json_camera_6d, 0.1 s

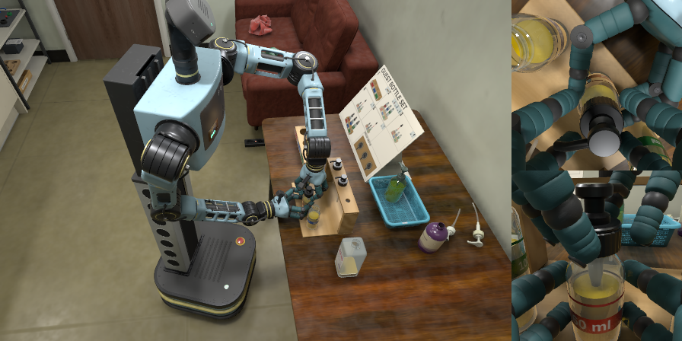R 188 111 1341, 96 -18 22, 29 72 -63, 34, tips 18 -26 131, 19 25 130, -19 25 130, -19 -26 131. L 192 76 1300, 0 66 75, -81 -45 39, 29, tips 20 24 131, 19 -21 131, -19 -20 131, -19 22 131. Base. Camera 1132, 0 -66 -75
{"right": {"position": [0.188, 0.111, 1.341], "rotation": [0.046, -0.668, -0.743, 0.286, 0.721, -0.630], "gripper": 0.034, "thumb": [0.018, -0.026, 0.131], "index": [0.019, 0.025, 0.130], "middle": [-0.019, 0.025, 0.130], "ring": [-0.019, -0.026, 0.131]}, "left": {"position": [0.192, 0.076, 1.300], "rotation": [-0.593, 0.601, -0.536, -0.805, -0.446, 0.391], "gripper": 0.029, "thumb": [0.020, 0.024, 0.131], "index": [0.019, -0.021, 0.131], "middle": [-0.019, -0.020, 0.131], "ring": [-0.019, 0.022, 0.131]}, "base": [0.000, 0.000, 0.000]}

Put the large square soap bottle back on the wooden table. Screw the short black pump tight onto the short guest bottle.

{"right": {"position": [0.188, 0.112, 1.341], "rotation": [0.045, -0.669, -0.742, 0.287, 0.720, -0.631], "gripper": 0.019, "thumb": [0.018, 0.004, 0.119], "index": [0.019, -0.018, 0.105], "middle": [-0.019, -0.018, 0.106], "ring": [-0.019, 0.018, 0.105]}, "left": {"position": [0.193, 0.075, 1.300], "rotation": [-0.540, 0.628, -0.561, -0.842, -0.407, 0.355], "gripper": 0.026, "thumb": [0.018, 0.022, 0.131], "index": [0.019, -0.022, 0.131], "middle": [-0.019, -0.021, 0.130], "ring": [-0.019, 0.022, 0.131]}, "base": [0.000, 0.000, 0.000]}
